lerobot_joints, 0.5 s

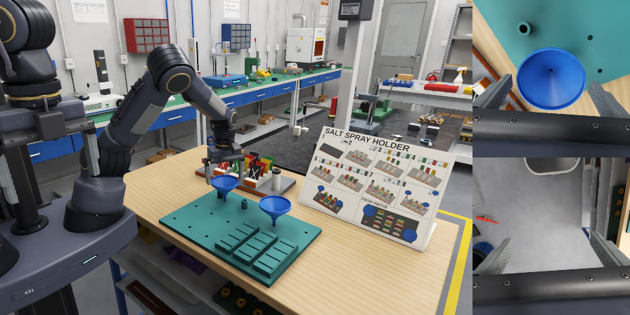R joints -44 19 -3 80 -14 94 42, 376 -30 381, 0 0 -100, 0 100 0, 110. L joints 0 38 -90 109 44 55 47, 205 545 109, 0 0 -100, -49 -87 0, 110. Torso joints 578. Base. Camera 869 -176 601, -60 70 -39, 76 65 0
{"right_j1.pos": -44.0, "right_j2.pos": 19.5, "right_j3.pos": -3.4, "right_j4.pos": 80.2, "right_j5.pos": -14.0, "right_j6.pos": 93.6, "right_j7.pos": 41.5, "right_grip.pos": 100, "left_j1.pos": 0.3, "left_j2.pos": 37.6, "left_j3.pos": -89.7, "left_j4.pos": 108.8, "left_j5.pos": 44.0, "left_j6.pos": 55.2, "left_j7.pos": 46.8, "left_grip.pos": 100, "t1.pos": 578.2, "forward.pos": 0.0, "left.pos": 0.0, "turn_left.pos": 0.0}

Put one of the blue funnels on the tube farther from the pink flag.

{"right_j1.pos": -44.1, "right_j2.pos": 19.5, "right_j3.pos": -3.4, "right_j4.pos": 80.2, "right_j5.pos": -14.0, "right_j6.pos": 93.6, "right_j7.pos": 41.5, "right_grip.pos": 100, "left_j1.pos": 3.2, "left_j2.pos": 38.1, "left_j3.pos": -86.3, "left_j4.pos": 109.2, "left_j5.pos": 45.7, "left_j6.pos": 53.4, "left_j7.pos": 45.5, "left_grip.pos": 64, "t1.pos": 578.2, "forward.pos": 0.0, "left.pos": 0.1, "turn_left.pos": 0.0}
